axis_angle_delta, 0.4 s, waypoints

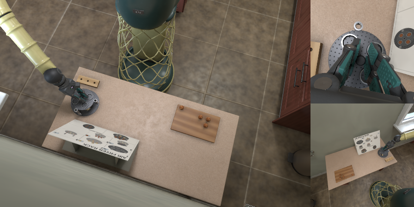R 652 -250 126, 10 45 -89, 98 -22 0, 19. Camera 1051 211 1442, -32 -3 -95, -18 98 3

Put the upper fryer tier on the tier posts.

position: -0.2 -1.0 -0.7; rotation: 0.04 -0.03 1.00 6.7; gripper: 0.9
